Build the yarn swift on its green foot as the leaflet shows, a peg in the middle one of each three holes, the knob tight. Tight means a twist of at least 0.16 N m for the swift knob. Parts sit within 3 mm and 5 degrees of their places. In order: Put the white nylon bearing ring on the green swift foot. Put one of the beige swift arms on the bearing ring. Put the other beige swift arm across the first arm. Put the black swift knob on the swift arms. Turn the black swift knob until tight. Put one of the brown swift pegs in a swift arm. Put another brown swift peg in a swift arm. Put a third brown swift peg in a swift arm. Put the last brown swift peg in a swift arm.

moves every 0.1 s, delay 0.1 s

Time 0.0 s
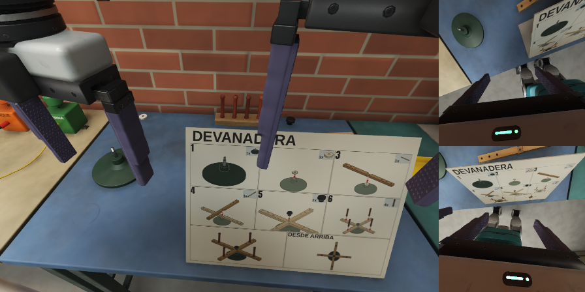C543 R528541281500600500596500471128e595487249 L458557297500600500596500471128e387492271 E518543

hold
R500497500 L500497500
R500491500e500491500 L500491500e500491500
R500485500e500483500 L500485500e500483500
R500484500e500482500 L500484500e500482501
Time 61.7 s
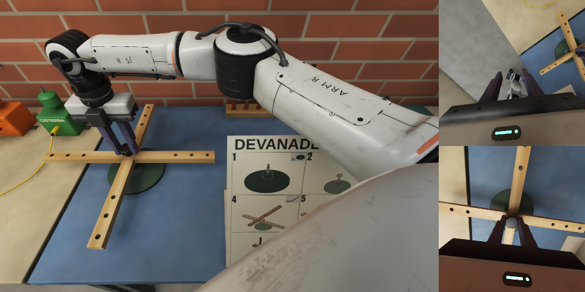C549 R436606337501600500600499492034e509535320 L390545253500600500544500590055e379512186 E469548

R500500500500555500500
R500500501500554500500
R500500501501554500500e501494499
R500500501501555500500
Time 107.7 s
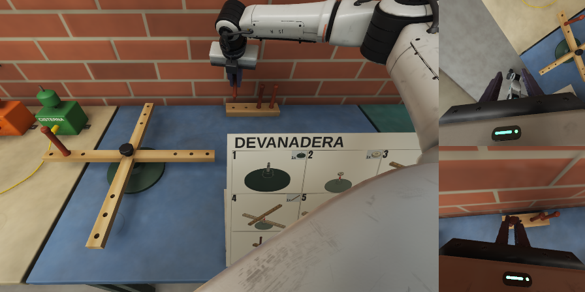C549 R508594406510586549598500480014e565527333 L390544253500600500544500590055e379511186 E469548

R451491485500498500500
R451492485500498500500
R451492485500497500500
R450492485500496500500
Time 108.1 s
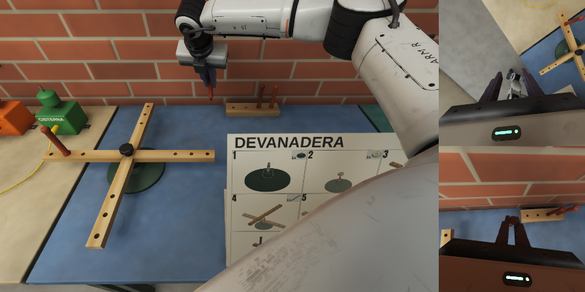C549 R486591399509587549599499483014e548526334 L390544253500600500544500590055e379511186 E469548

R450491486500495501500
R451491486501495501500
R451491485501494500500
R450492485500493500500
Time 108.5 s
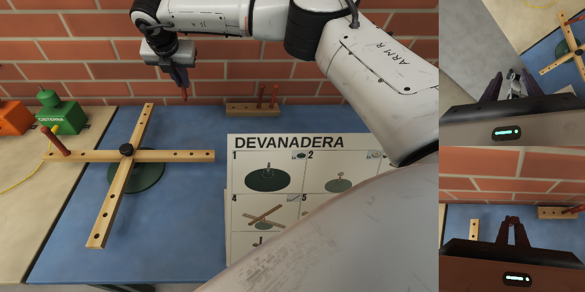C549 R464587392505586550600499491014e531525330 L390544253500600500544500590055e379511186 E469548

R449492485500493500500
R450493486501494500500
R453498486501494501500
R459505488500494501500
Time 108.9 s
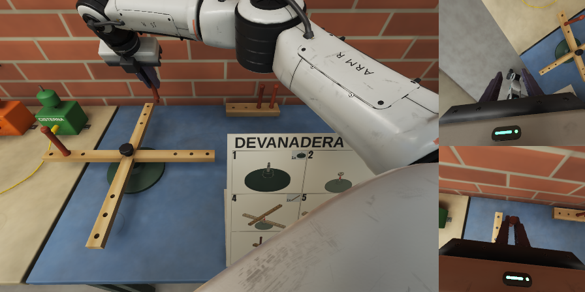C549 R443584385500587550600499500014e512527321 L390544253500600500544500590055e379511186 E469548

R473511493
R487514497501498500500
R496510500
R499503500
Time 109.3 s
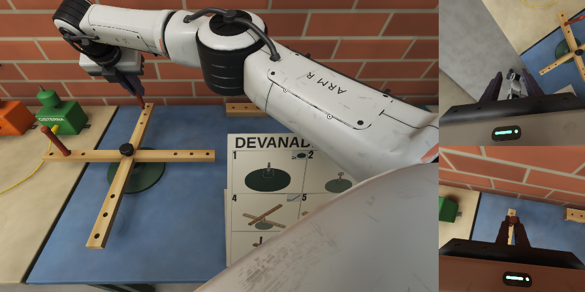C549 R435589383498586550600499504014e504531316 L390544253500600500544500590055e379511186 E469548

hold
hold
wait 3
R500506500
R500512499
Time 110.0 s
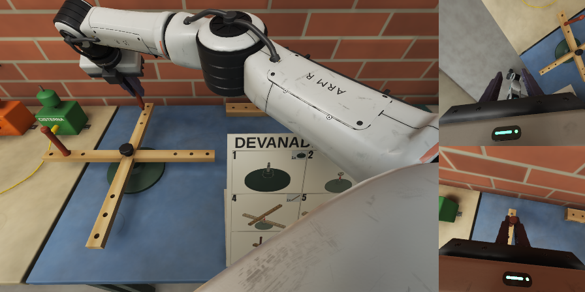C549 R435589383498586550600500504014e504531316 L390544253500600500544500590055e379511186 E469548

R500512499
R500509500
R501507500
R501508500
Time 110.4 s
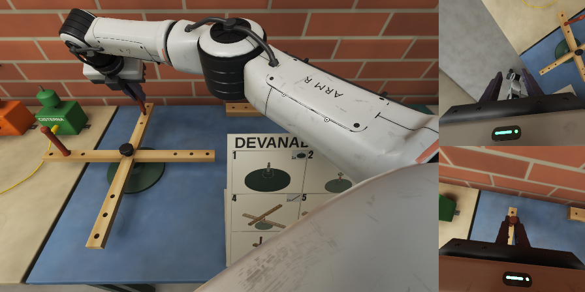C549 R435594383498586550600500504014e504533316 L390544253500600500544500590055e379511186 E469548

R500509500
R500510500
R500506500
hold
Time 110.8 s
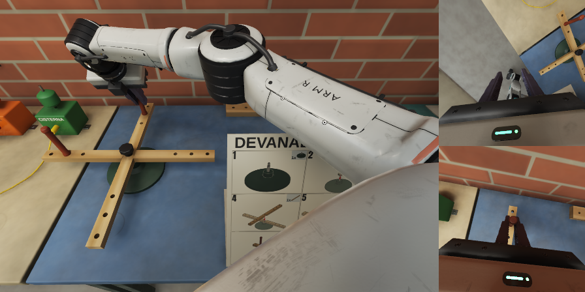C549 R436598383498586550600499504014e504535317 L390544253500600500544500590055e379511186 E469548

hold
hold
hold
R500500500500500500529
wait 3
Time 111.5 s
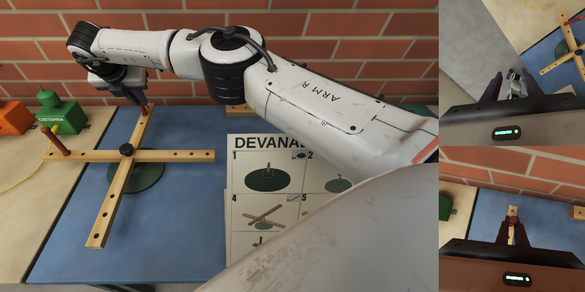C549 R436598383498586550600500504014e504535317 L390544253500600500544500590055e379511186 E469548

hold
hold
hold
hold
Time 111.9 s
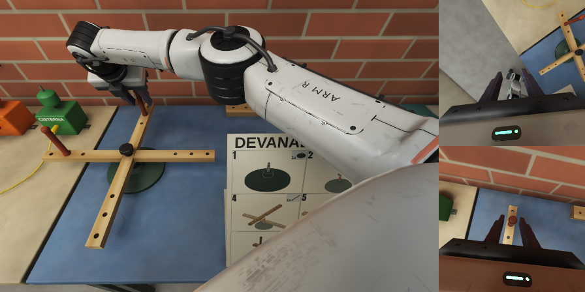C549 R436598383498586550600500504043e505535317 L390544253500600500544500590055e379511186 E469548

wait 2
R500491495
R500480489
R501468482
R504462479
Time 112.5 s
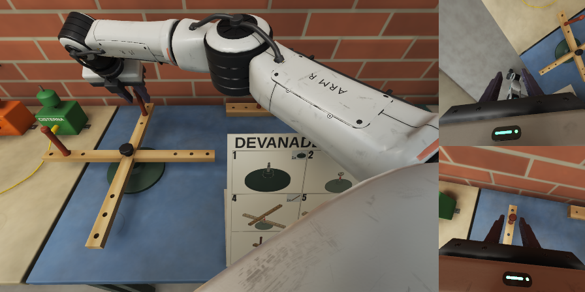C549 R436590378498586551600500504043e508529319 L390544253500600500544500590055e379511186 E469548

R518468487500503500500
R535480498500505500500
R547493510501507500500
R553502517501508500500
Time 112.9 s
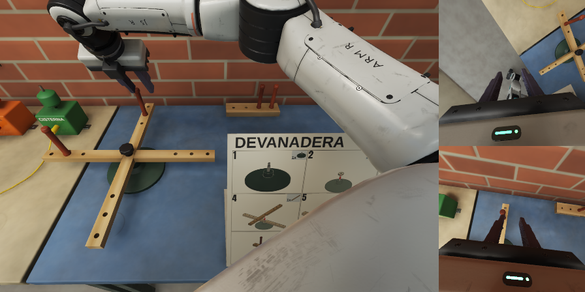C549 R449580377501585552600500498043e522521326 L390544253500600500544500590055e379511186 E469548

R554507519501508499500e541494514
R554507519502509499500e539496511
R555506518502512499500
R556506519502515498500
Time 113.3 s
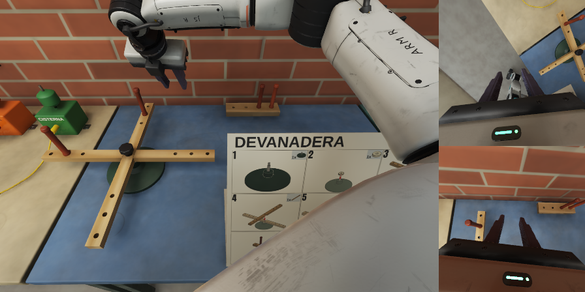C549 R472583385509584554599500484043e539520331 L390544253500600500544500590055e379511186 E469548

R556505519504518497500
R556505518505522497500
R557505518505526496500
R557505517505528495500
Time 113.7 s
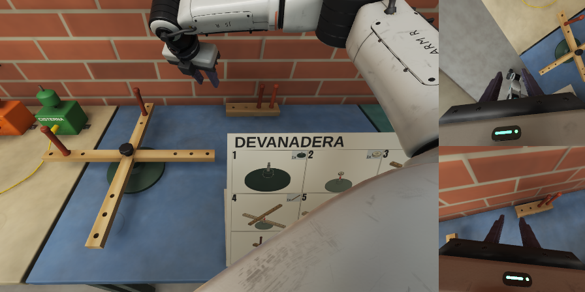C549 R497585394530579553588498453043e547521333 L390544253500600500544500590055e379511186 E469548

R556507516506529495500
R555509516506528496500
R551513515505523496500
R544517514504518497500
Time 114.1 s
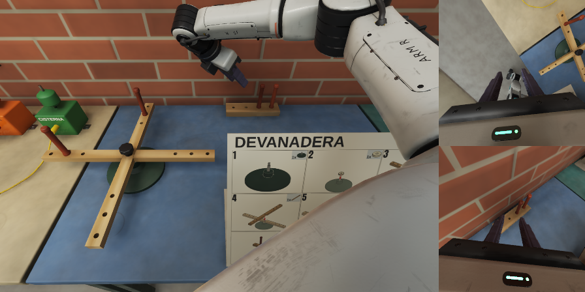C549 R521589401554573542563499422043e547526334 L390544253500600500544500590055e379511186 E469548

R530518511503511498500
R517516508501505499500
R508510504
hold
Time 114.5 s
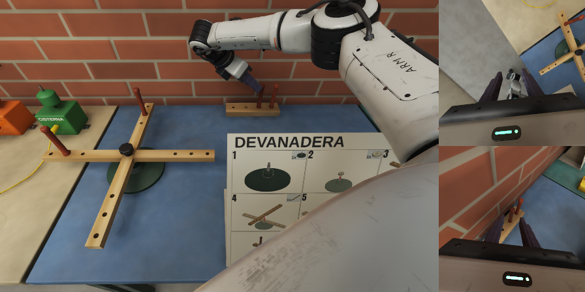C549 R530596404560571537553499415043e547530334 L390544253500600500544500590055e379511186 E469548

hold
hold
hold
R506507504501500500500
R512514509
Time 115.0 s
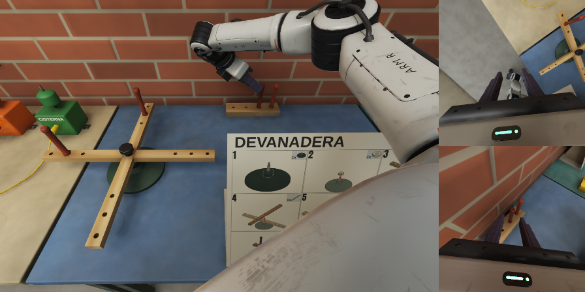C549 R530596405559571538554500416043e548531334 L390544253500600500544500590055e379511186 E469548

R517520511
R517521512500499500500
R515519511
R513515509
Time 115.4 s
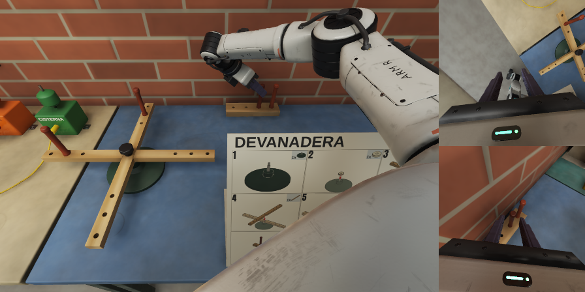C549 R537605410560571538554500416043e550536335 L390544253500600500544500590055e379511186 E469548

R508509505
hold
hold
R499500499500500500460
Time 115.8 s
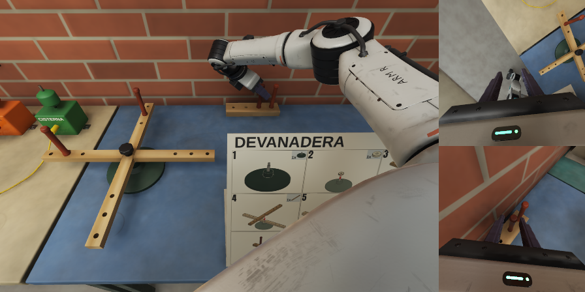C549 R540608411559571538554500416043e550537335 L390544253500600500544500590055e379511186 E469548

R500500500500500500460
R500500500500500500460
hold
R500500500500500500466
hold
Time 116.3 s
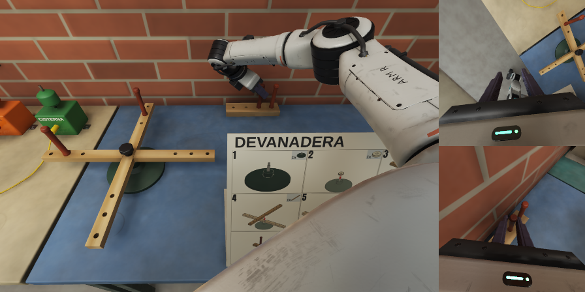C549 R540608411560571538554500416014e550537335 L390544253500600500544500590055e379511186 E469548

hold
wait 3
R499491500
R499482500
R500477499
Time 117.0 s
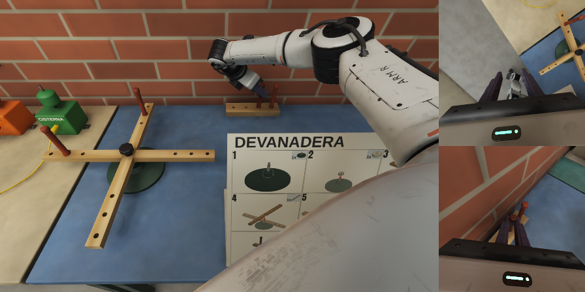C549 R540605411559571539554500416014e551535335 L390544253500600500544500590055e379511186 E469548

R499477498
R492477491500499500500
R484478481500497500500
R474484470500495499500
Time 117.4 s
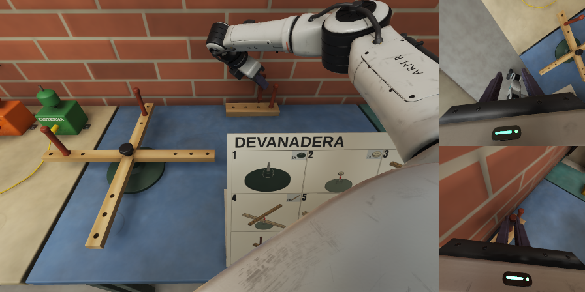C549 R537595408559571540556501417014e554529334 L390544253500600500544500590055e379511186 E469548

R467491463500493499500
R464495460500493500500
R464495458499493500500
R464495458499493500500
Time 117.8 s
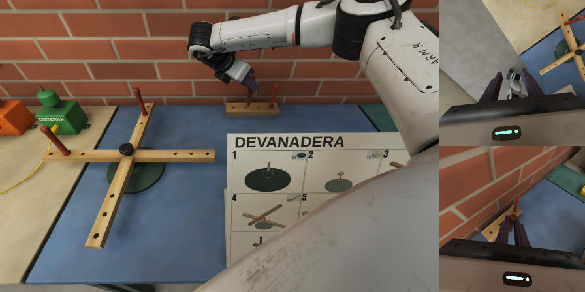C549 R525591395555570546563501423014e555526334 L390544253500600500544500590055e379511186 E469548

R463495458499493500500e483491498
R463495458499493500500e477485496
R463495459500493500500e474482494
R463495459500492500500e470479491
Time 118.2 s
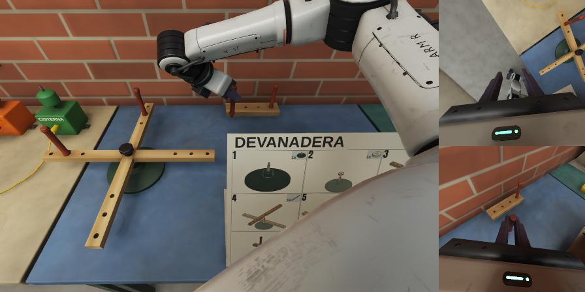C549 R510589376549570551572501430014e548521333 L390544253500600500544500590055e379511186 E469548

R464495459499491499500e471482490
R463495459499487500500e472482488
R462495460499484500500e474481487
R461494460499480500500e477484487
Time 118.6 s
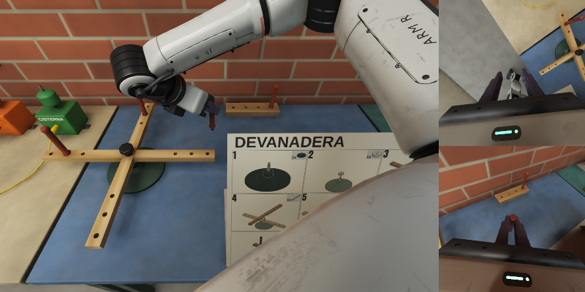C549 R492586356539570560584500445014e533511327 L390544253500600500544500590055e379511186 E469548

R460495460499476500500
R460495460500473500500
R459494460500471500500
R458495459499470500500
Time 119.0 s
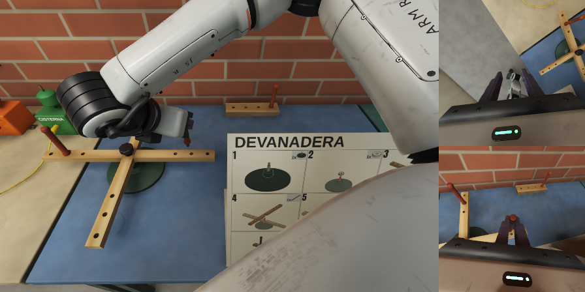C549 R477584340519570569597500474014e526507323 L390544253500600500544500590055e379511186 E469548

R458495458499469500500
R458495458500469500500
R459494457500469500500
R459495456499469500500
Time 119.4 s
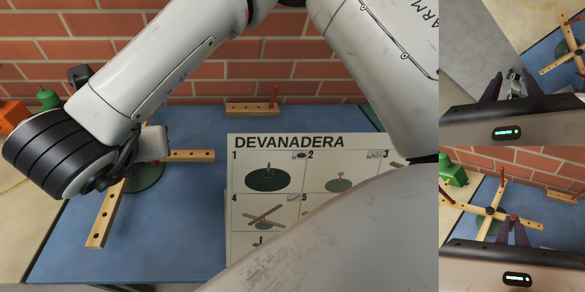C549 R456582319482570569597499526014e519503317 L390544253500600500544500590055e379511186 E469548

R459497456499470500500
R462501458499472500500
R466506462500474500500
R477513474500482501500
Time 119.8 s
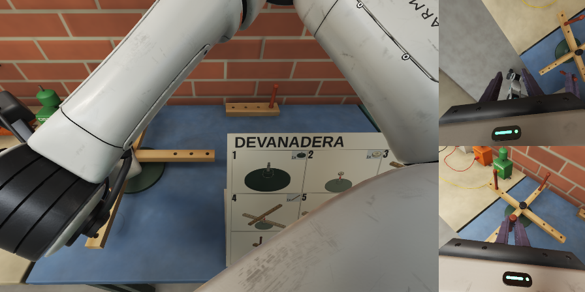C549 R439581300455571555576499565014e515504315 L390544253500600500544500590055e379511186 E469548

R489517487499491501500
R497511496499497500500
R500504499
R500501500500500500500
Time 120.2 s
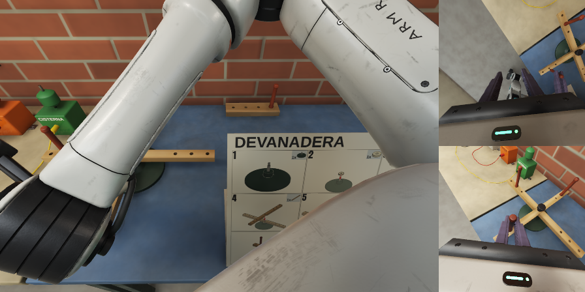C549 R435586295448571548567499574014e513507315 L390544253500600500544500590055e379511186 E469548

hold
hold
hold
hold
R499505502
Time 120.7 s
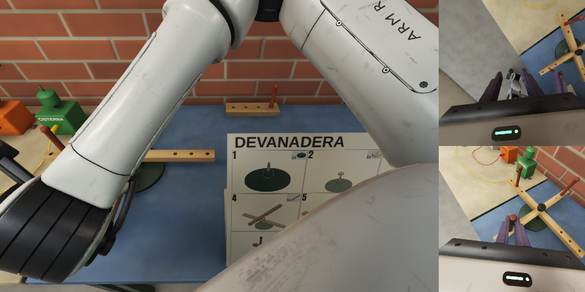C549 R435586295448571548567500574014e513507315 L390544253500600500544500590055e379511186 E469548

R498510504
R498510503
R500508501
R500508500
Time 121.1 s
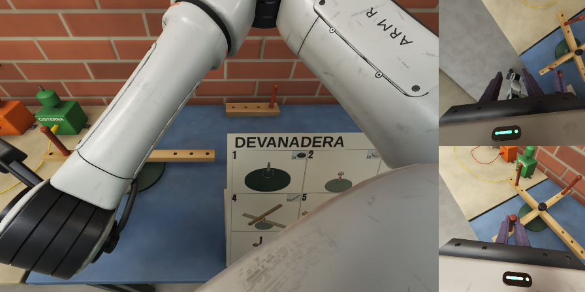C549 R434590296448571548567500574014e512509316 L390544253500600500544500590055e379511186 E469548

R500508499
R500509500
R500509500
R501506500
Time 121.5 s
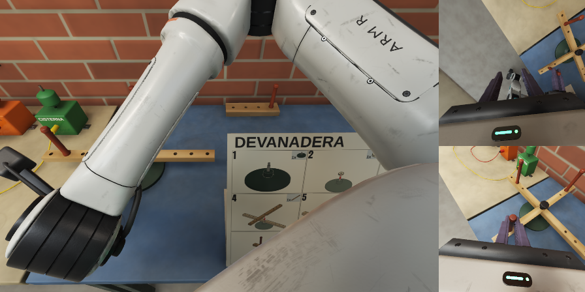C549 R434593296448570548567500574014e511511316 L390544253500600500544500590055e379511186 E469548

R501504500
hold
hold
hold
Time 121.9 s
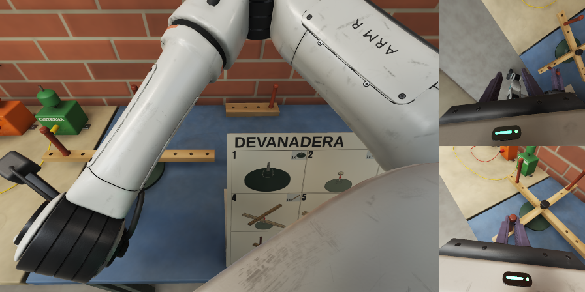C549 R434594296447570548567500574014e510511316 L390544253500600500544500590055e379511186 E469548

hold
hold
hold
hold
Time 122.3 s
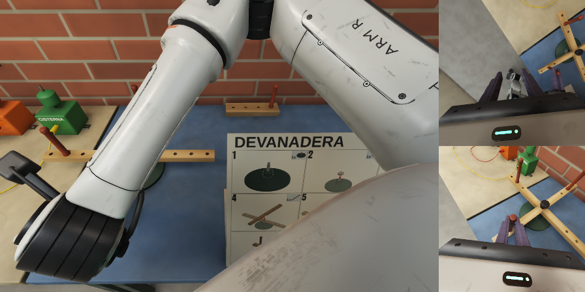C549 R434594296447570548567500574014e510511316 L390544253500600500544500590055e379511186 E469548

hold
R500498500
R500492500
R500489500
R500490501
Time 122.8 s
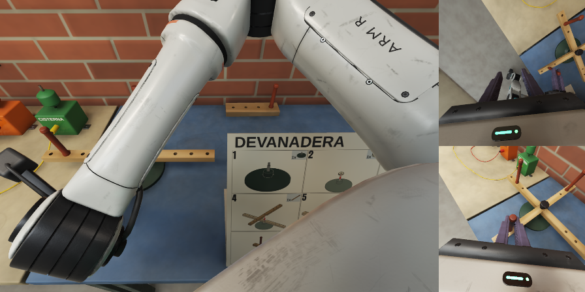C549 R434591296448571548567500574014e512510316 L390544253500600500544500590055e379511186 E469548

R499496501
R499503500
R500507500
R500508500
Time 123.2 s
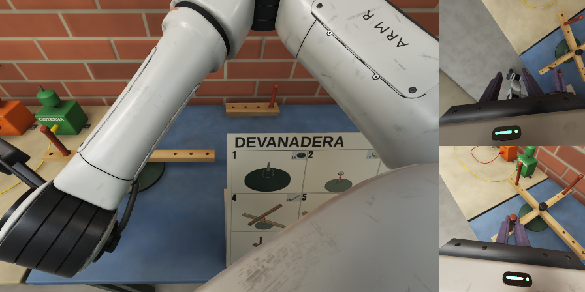C549 R434591296448571548567500574014e512510316 L390544253500600500544500590055e379511186 E469548

R500509500
R500509500
R501506500
R501504500
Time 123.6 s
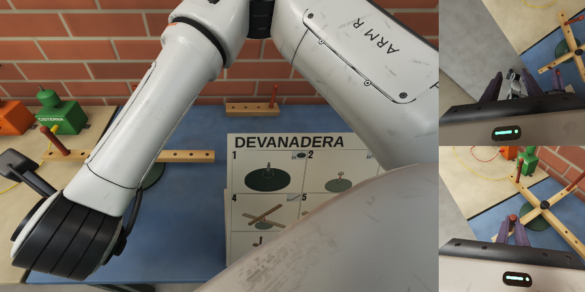C549 R434594296447570548567500574014e511512316 L390544253500600500544500590055e379511186 E469548

hold
hold
hold
hold
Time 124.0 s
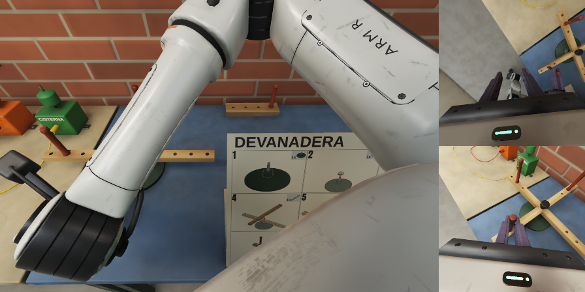C549 R434594296447570548567500574014e510512316 L390544253500600500544500590055e379511186 E469548

R500497500
R500491500e503491498
R500488499
R500489499
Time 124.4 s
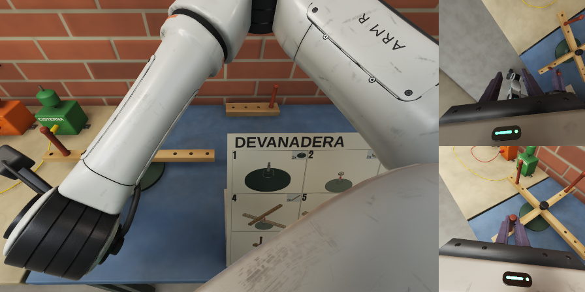C549 R434591296448571548567500574014e512509315 L390544253500600500544500590055e379511186 E469548

R500494499
R500498500
hold
hold
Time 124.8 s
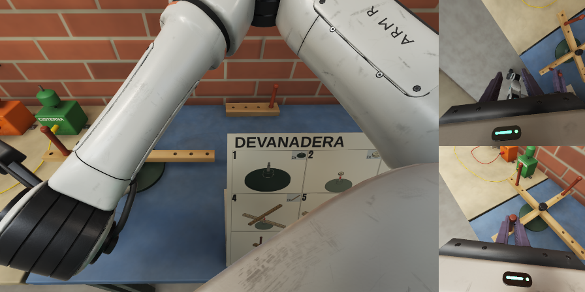C549 R434589296448571548567500574014e512508315 L390544253500600500544500590055e379511186 E469548

hold
hold
hold
hold
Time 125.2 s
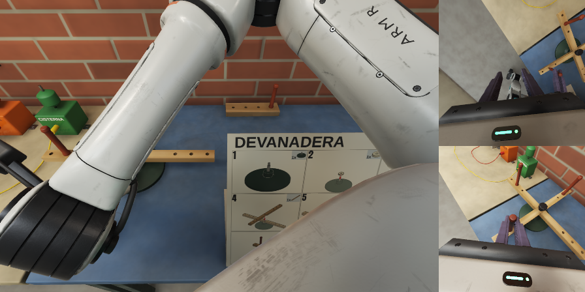C549 R434589296448571548567500574014e512508315 L390544253500600500544500590055e379511186 E469548

R499501499
R499501498
R499501499
hold
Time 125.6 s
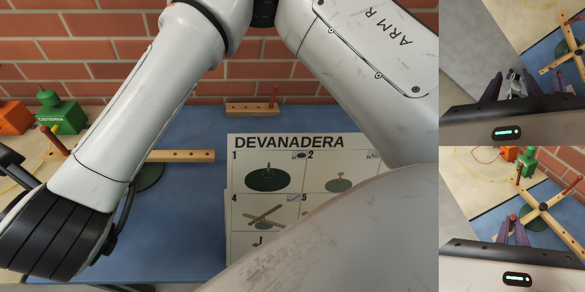C549 R434589295448571548567499574014e512508315 L390544253500600500544500590055e379511186 E469548

hold
hold
R500503500
R500506500
R500507500
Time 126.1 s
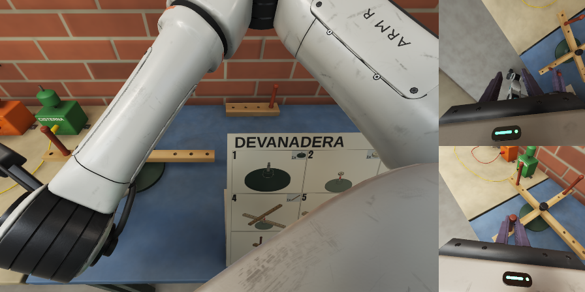C549 R433590295448571548567500574014e511509315 L390544253500600500544500590055e379511186 E469548

R500507500
R500508500
R500509500
hold
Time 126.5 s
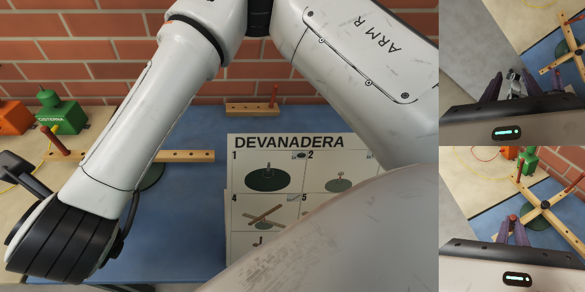C549 R433594295448571548567500574014e510510315 L390544253500600500544500590055e379511186 E469548

hold
hold
R500500500
hold
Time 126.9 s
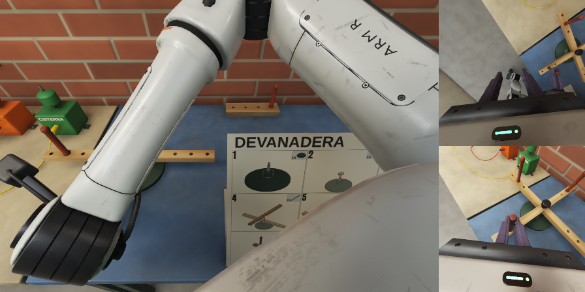C549 R433595295448571548567500574014e510511315 L390544253500600500544500590055e379511186 E469548

hold
R500500500500500500528
hold
hold
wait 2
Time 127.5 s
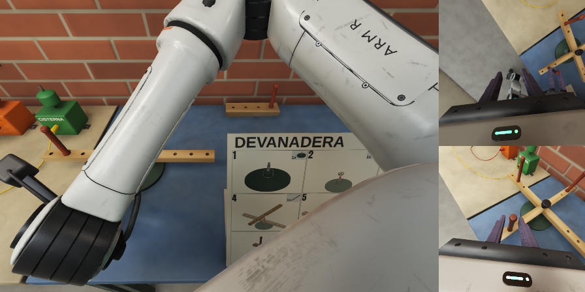C549 R433595295448571548567500574042e510511315 L390544253500600500544500590055e379511186 E469548

hold
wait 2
R505493495
R511485490
R518477484
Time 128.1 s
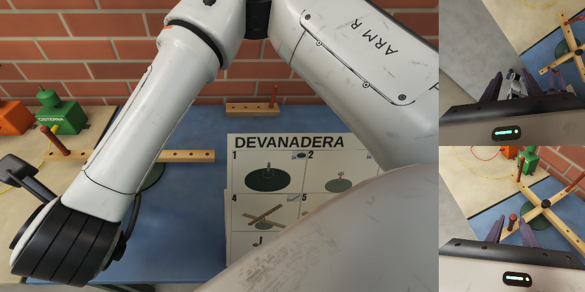C549 R434593294448571548567500574042e510510315 L390544253500600500544500590055e379511186 E469548

R523472483500501500500
R527474495499507499500
R529480513497513499500
R528490532496518499500
